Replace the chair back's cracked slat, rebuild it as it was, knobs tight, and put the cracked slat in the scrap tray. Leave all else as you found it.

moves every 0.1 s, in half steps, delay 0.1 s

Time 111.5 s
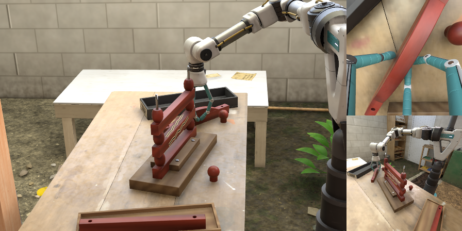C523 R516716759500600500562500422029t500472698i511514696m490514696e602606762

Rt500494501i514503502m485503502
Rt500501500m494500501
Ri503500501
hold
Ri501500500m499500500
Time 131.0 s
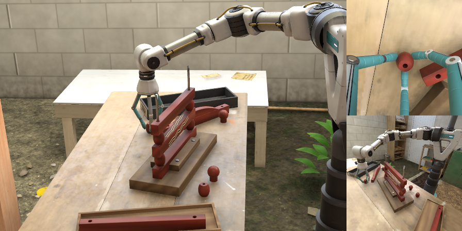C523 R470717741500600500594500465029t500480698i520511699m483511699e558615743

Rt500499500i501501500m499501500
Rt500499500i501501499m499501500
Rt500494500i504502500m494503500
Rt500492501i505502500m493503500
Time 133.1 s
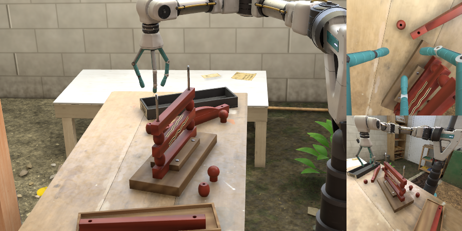C523 R476668725499600500594501465069t500459699i535521699m464521699e566598749

R532400422
R538422409
R544448396
R548476386
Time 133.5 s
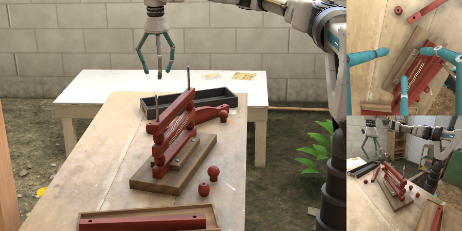C523 R482650710499600500594501465069t500459699i535521699m464521699e565591748

R549494381
R550512380
R549524381
R544538396
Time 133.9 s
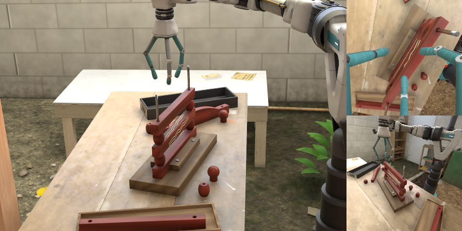C523 R491650689499600501594501465069t500459699i535521699m464521699e562591746

R537546413e479498485
R525548443e490504494
R514542468e497510500
R508528488e500512500
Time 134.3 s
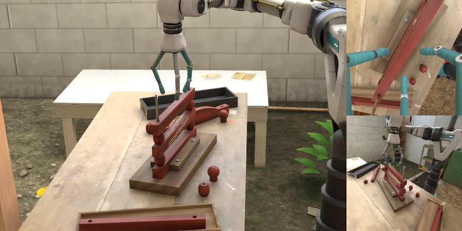C523 R496658675500600501594500465069t500459699i535521699m464521699e558591743

R504512495
hold
hold
hold
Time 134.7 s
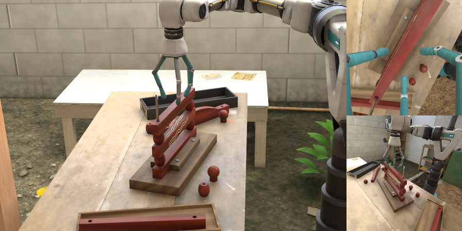C523 R497661674500600500594500465069t500459699i535521699m464521699e557592743

hold
hold
R501496498
R501496498
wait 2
R501512498
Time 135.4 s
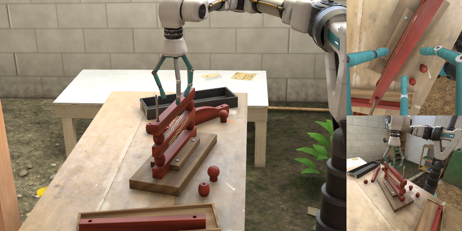C523 R497661674500600500594500465069t500459699i535521699m464521699e557592743

R501526498
R503540497
R503544497
R503542497
